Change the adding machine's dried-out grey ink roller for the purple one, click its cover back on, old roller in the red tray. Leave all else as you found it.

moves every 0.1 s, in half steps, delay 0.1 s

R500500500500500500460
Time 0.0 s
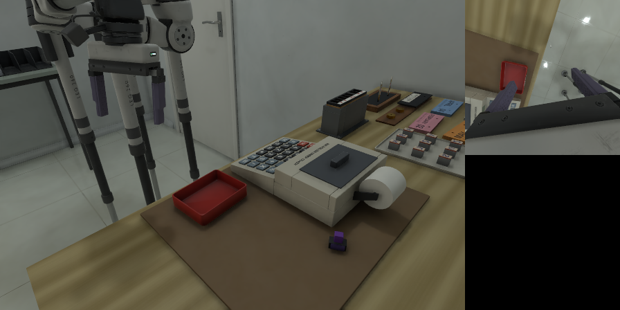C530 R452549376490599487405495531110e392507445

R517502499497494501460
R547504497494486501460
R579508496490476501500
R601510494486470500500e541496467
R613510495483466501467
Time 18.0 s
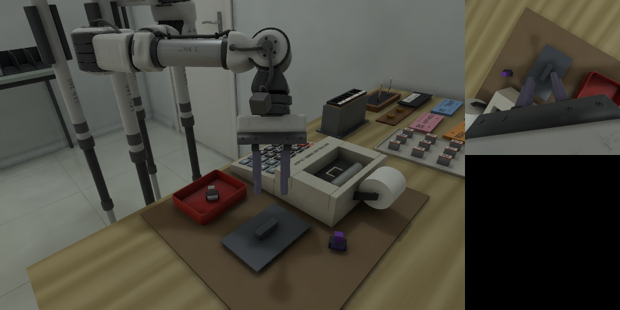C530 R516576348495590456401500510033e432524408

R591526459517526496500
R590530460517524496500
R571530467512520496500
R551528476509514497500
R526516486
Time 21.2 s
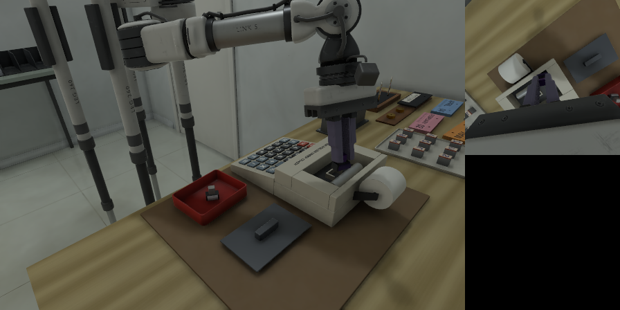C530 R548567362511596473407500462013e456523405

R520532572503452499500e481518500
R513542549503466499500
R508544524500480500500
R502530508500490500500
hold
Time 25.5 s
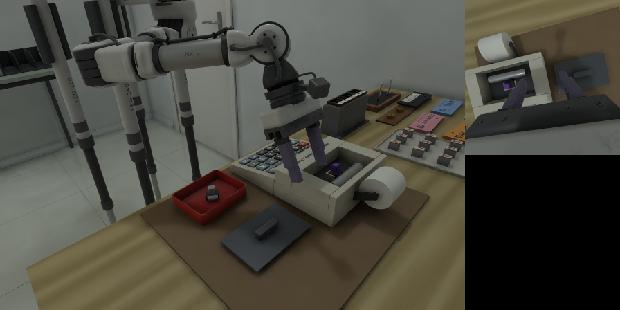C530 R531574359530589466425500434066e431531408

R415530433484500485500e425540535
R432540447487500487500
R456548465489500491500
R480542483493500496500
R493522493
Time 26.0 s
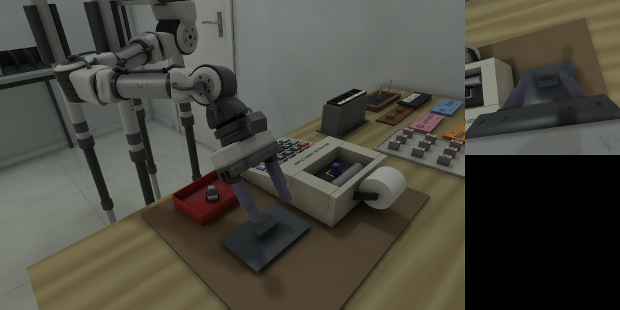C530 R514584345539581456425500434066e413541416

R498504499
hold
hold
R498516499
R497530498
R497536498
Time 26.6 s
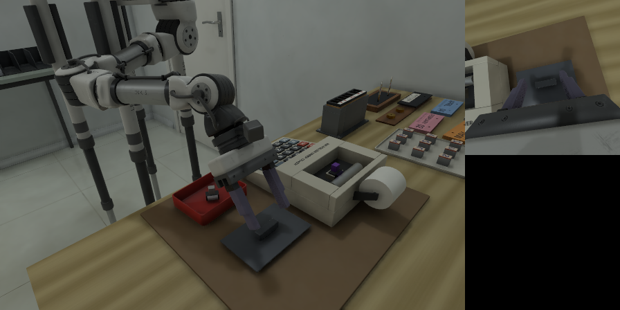C530 R513586344539580455425500434066e413543417

R498530499498500499460
R500520500498500499460
R500512500500500500460
hold
hold
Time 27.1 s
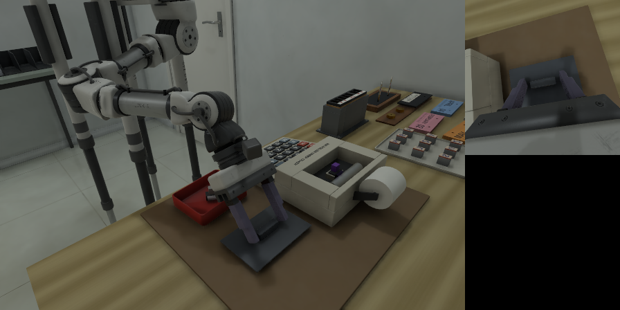C530 R513593344539580455425500434066e412547418

R500500500500500500460
R500500500500500500490
R500500500500500500490
R500500500500500500490
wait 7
R500472500
R503440502
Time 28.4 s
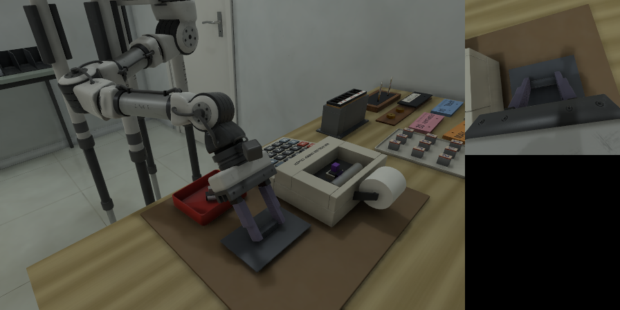C530 R513593344539580455425500434049e413547418

R512412510e502448489
R527404520
R551418535
R572442551
R582464560
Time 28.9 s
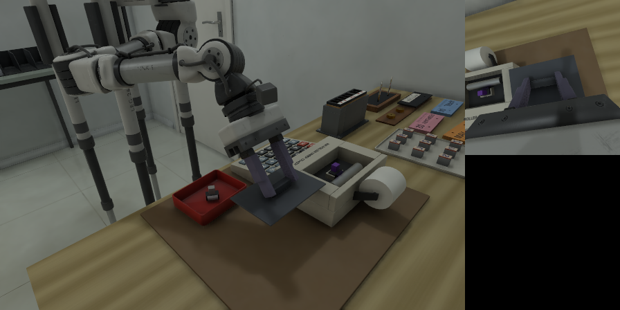C530 R521572350539580455425500434049e415536415

R587476564e558474473
R592482564
R592486564
R585498560
R574514555
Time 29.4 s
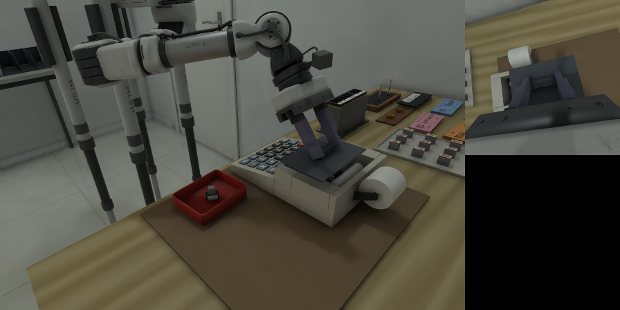C530 R544566367539580455425500434049e430531408

R550534537
R526544519
R508530505
R503510502
hold
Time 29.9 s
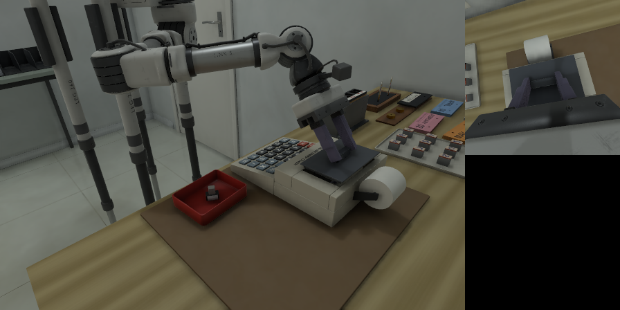C530 R553573373539580455425500434049e440534406

hold
R498508499
R497516501
R497522501
R500524500
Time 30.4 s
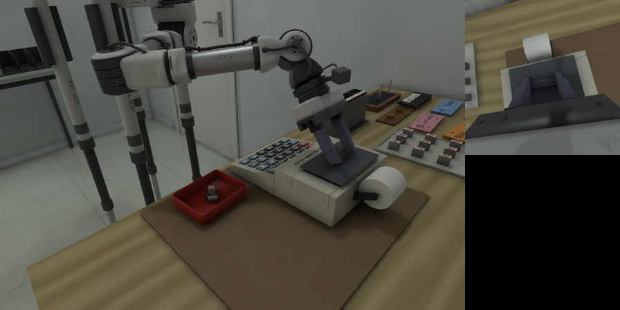C530 R553576374539580455425500434049e440535406

R500516500
R500514500
hold
hold
R500520500
R500528500
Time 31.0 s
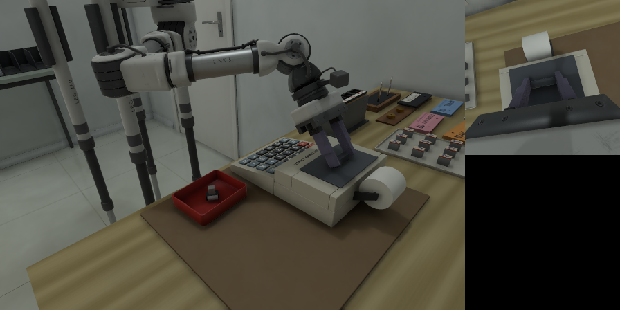C530 R553577373540580455425500434049e440536406

R500530500
R500534500
R500536500
R500534500
R500524500
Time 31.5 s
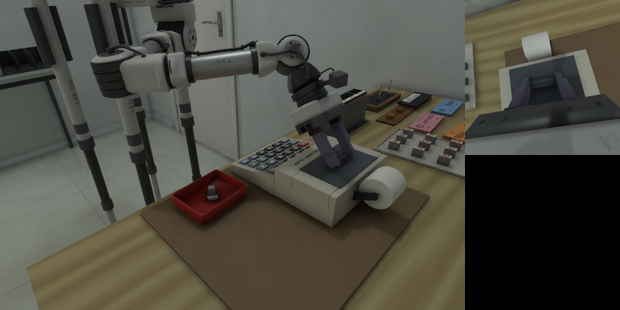C530 R553577373541579454425500434049e439537406

R500512500
R500504500
R500498500
hold
hold
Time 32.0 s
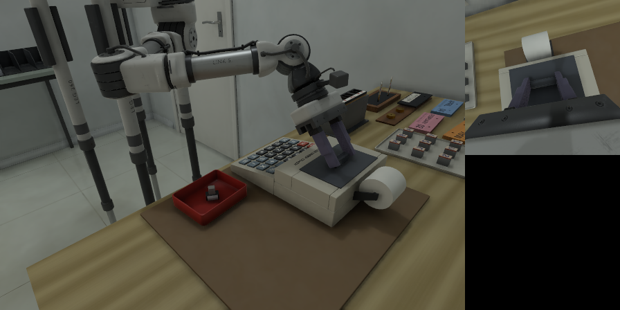C530 R553577373540580454425500434049e439536406

R500498500502500501517
hold
hold
hold
R499496502
R496476502
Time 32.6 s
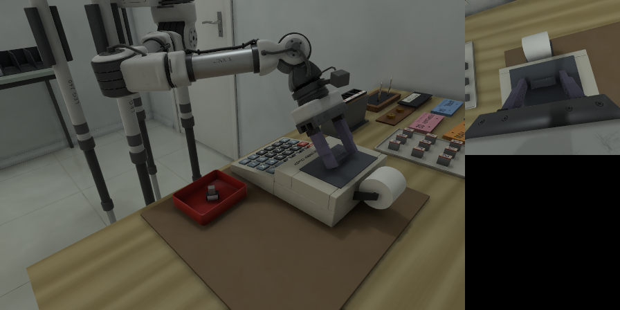C530 R553576373540580455425500434066e440536406

R493450507
R481428521
R470422535e477454506
R466434538
R473454530
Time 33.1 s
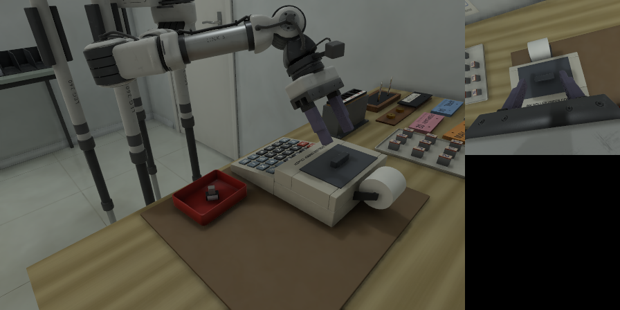C530 R549563378539580455425500434066e436529407

R485476516
hold
hold
hold
hold
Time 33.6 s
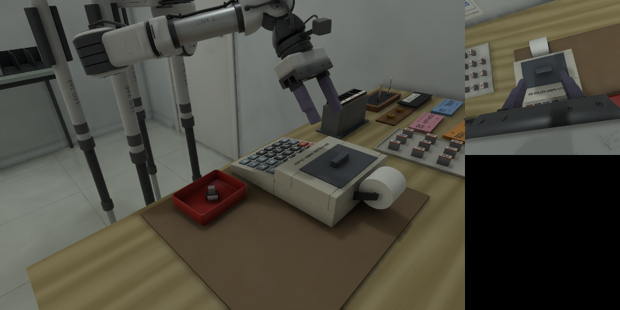C530 R546556382539580455425500434066e433525408

hold
hold
hold
hold
hold
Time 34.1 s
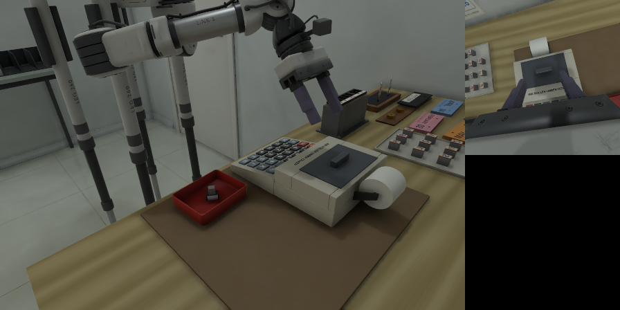C530 R546556382539580455425500434066e433525408

hold
hold
hold
hold
hold
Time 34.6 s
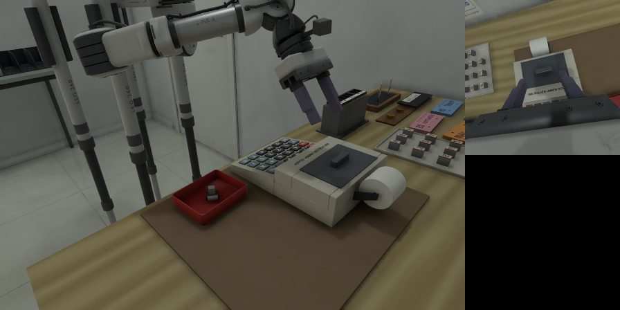C530 R546556382539580455425500434066e433525408

done
